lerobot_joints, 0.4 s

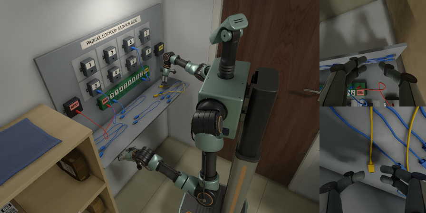R joints 35 40 56 43 -88 -136, 579 -543 862, 22 12 -97, -43 90 1, 30, tips 0 -24 130, 12 23 131, -12 23 131. L joints -14 16 122 30 -54 -117, 507 212 877, 74 -31 -59, 47 87 14, 26, tips 0 22 145, 12 -22 147, -12 -21 146. Torso joints 710. Base. Camera -24 870 1849, 32 -71 -62, -93 -38 -5
{"right_j1.pos": 35.2, "right_j2.pos": 39.8, "right_j3.pos": 56.2, "right_j4.pos": 42.8, "right_j5.pos": -88.0, "right_j6.pos": -136.0, "right_grip.pos": 24, "right_thumb_x.pos": 0.0, "right_thumb_y.pos": -24.2, "right_thumb_z.pos": 129.8, "right_index_x.pos": 11.5, "right_index_y.pos": 22.7, "right_index_z.pos": 130.9, "right_middle_x.pos": -11.5, "right_middle_y.pos": 23.0, "right_middle_z.pos": 130.9, "left_j1.pos": -14.3, "left_j2.pos": 15.7, "left_j3.pos": 122.1, "left_j4.pos": 29.9, "left_j5.pos": -54.4, "left_j6.pos": -116.5, "left_grip.pos": 21, "left_thumb_x.pos": 0.0, "left_thumb_y.pos": 22.2, "left_thumb_z.pos": 145.1, "left_index_x.pos": 11.5, "left_index_y.pos": -21.7, "left_index_z.pos": 146.5, "left_middle_x.pos": -11.5, "left_middle_y.pos": -21.1, "left_middle_z.pos": 146.2, "t1.pos": 709.9, "forward.pos": 0.0, "left.pos": 0.0, "turn_left.pos": 0.0}

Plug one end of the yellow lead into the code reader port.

{"right_j1.pos": 36.4, "right_j2.pos": 38.6, "right_j3.pos": 53.4, "right_j4.pos": 41.1, "right_j5.pos": -85.6, "right_j6.pos": -137.4, "right_grip.pos": 24, "right_thumb_x.pos": 0.0, "right_thumb_y.pos": -24.0, "right_thumb_z.pos": 129.7, "right_index_x.pos": 11.5, "right_index_y.pos": 23.0, "right_index_z.pos": 130.8, "right_middle_x.pos": -11.5, "right_middle_y.pos": 22.7, "right_middle_z.pos": 130.8, "left_j1.pos": -14.3, "left_j2.pos": 15.7, "left_j3.pos": 122.2, "left_j4.pos": 29.9, "left_j5.pos": -54.4, "left_j6.pos": -116.5, "left_grip.pos": 21, "left_thumb_x.pos": 0.0, "left_thumb_y.pos": 22.3, "left_thumb_z.pos": 145.1, "left_index_x.pos": 11.5, "left_index_y.pos": -21.6, "left_index_z.pos": 146.3, "left_middle_x.pos": -11.5, "left_middle_y.pos": -21.4, "left_middle_z.pos": 146.3, "t1.pos": 709.9, "forward.pos": -0.2, "left.pos": -0.1, "turn_left.pos": 0.0}
